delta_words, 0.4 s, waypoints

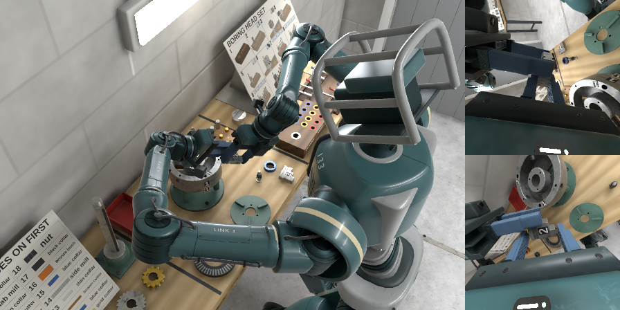R 1 970 824, -55 83 -1, 76 51 41, 58. L -19 965 852, 76 50 41, -55 83 0, 20. Base. Camera 1219, 0 76 65, 100 0 0

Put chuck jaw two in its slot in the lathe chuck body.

R right 8 up 11 away 1 tipaway 0 open 4 L up 1 tipaway 0 close 20 B500500500
